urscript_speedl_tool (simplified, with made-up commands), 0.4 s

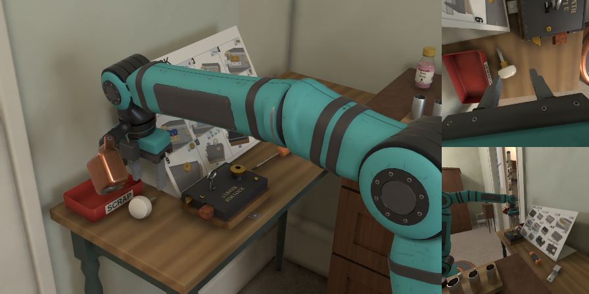R -141 620 950, 8 99 12, 84 0 -55, 52. Base. Camera 725, 0 50 87, 100 -1 0

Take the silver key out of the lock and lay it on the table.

speedl(in_tool([0.032, 0.088, -0.005, 0.05, -0.72, 0.80]), a=5)
rq_move(134)
set_base([0.000, 0.000, 0.000])
